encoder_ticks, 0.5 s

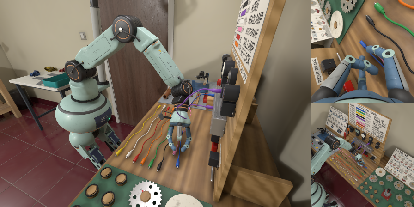R joints -3 46 89 -65 52 -50, 573 -144 872, 15 -70 -70, -14 69 -71, 28, tips 0 28 102, 17 10 147, -17 9 147. Torso joints 268. Base. Camera 658 -554 1305, -35 80 -48, 92 38 -4
2013,2570,3058,1311,2634,1484,28,0,28,102,17,10,147,-17,9,147,268,0,0,2048

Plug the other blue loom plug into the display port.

2031,2586,3037,1313,2630,1473,29,0,28,102,17,9,146,-17,9,147,268,0,0,2048
